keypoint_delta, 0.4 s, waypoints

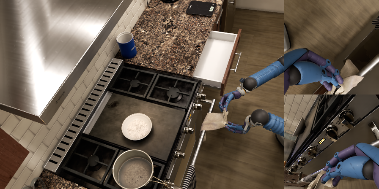R 271 1422 895, -41 -2 -91, -83 44 36, 0, tips 14 36 143, 22 50 143, 5 50 143, -11 42 138. L 264 1428 783, -78 43 45, -40 -90 17, 0, tips 11 -40 143, 23 -39 141, 7 -49 146, -10 -43 138. Camera 2310, -14 79 60, 99 17 0

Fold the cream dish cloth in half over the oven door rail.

R508507498500505499499499500t503529494i497484492m500489494r500500500 L507514495498492502496492502t505482497i498506497m499511494r500500500
